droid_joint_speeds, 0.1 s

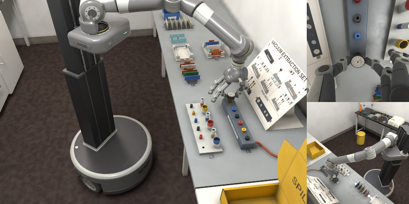R joints -41 83 -60 59 44 82 109, 744 183 95, -1 0 -100, -82 -57 0, 35, tips 0 -30 176, 30 95 177, 0 28 178, -30 98 175. Torso joints 908. Base. Camera 1005 -918 1006, -42 62 -67, 84 54 -3

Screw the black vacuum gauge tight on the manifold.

[-0.13, 0.24, -0.47, 0.01, 0.37, 0.32, 1.47, 0.87, 0.000, 0.000, 0.000, 0.000, 0.000, 0.000, 0.000, 0.000, 0.000, 0.000, 0.000, 0.000, 0.002, 0.000, 0.000, 0.00]
